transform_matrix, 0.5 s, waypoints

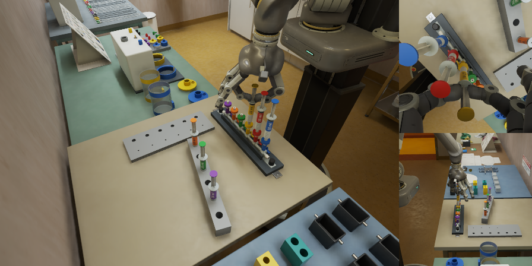R 405 164 185, 3 -4 -100, 86 -51 5, 4, tips 0 -16 155, 30 94 177, 0 11 158, -30 94 176. Base. Camera 727 634 599, -22 -68 -70, -94 34 -4
matrix: 0.515 0.857 0.030 0.405 0.857 -0.514 -0.041 0.164 -0.019 0.047 -0.999 0.185; gripper: 0.004; thumb: 0.000 -0.016 0.155; index: 0.030 0.094 0.177; middle: 0.000 0.011 0.158; ring: -0.030 0.094 0.176
base: 0.000 0.000 0.000

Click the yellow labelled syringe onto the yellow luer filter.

matrix: 0.515 0.856 0.029 0.404 0.857 -0.514 -0.044 0.163 -0.023 0.048 -0.999 0.166; gripper: 0.000; thumb: 0.000 -0.010 0.154; index: 0.030 0.095 0.176; middle: 0.000 -0.002 0.152
